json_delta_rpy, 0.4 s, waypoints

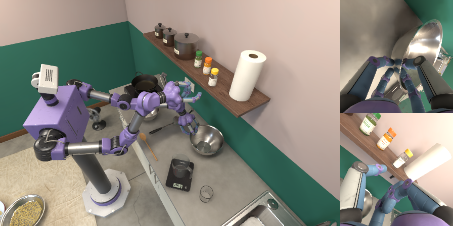R 841 -76 626, 90 42 -10, 42 -91 2, 79, tips 0 -49 179, -26 0 110, 0 49 178, 15 0 140. L 909 28 104, 45 -37 -81, 89 19 41, 22, tips 0 20 178, 20 -1 178, 2 -22 178, -20 0 177. Camera 662 -839 1248, 5 69 -72, 100 -7 0

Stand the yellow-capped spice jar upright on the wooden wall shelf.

{"right": {"thumb": {"thumb_x": 0.0, "thumb_y": 0.3, "thumb_z": 0.0}, "index": {"index_x": 0.5, "index_y": 0.0, "index_z": 3.7}, "middle": {"middle_x": 0.0, "middle_y": 0.1, "middle_z": -0.1}, "ring": {"ring_x": 6.2, "ring_y": 0.0, "ring_z": -10.8}}, "left": {"position": {"x": 2.4, "y": 0.2, "z": -0.1}, "rotation": {"roll": 0.0, "pitch": -0.6, "yaw": 2.0}, "grip": 0.12, "thumb": {"thumb_x": 0.0, "thumb_y": 0.2, "thumb_z": 0.3}, "index": {"index_x": 2.0, "index_y": 1.0, "index_z": 1.0}, "middle": {"middle_x": -2.0, "middle_y": -1.0, "middle_z": 1.0}, "ring": {"ring_x": -2.0, "ring_y": 0.0, "ring_z": 1.0}}}
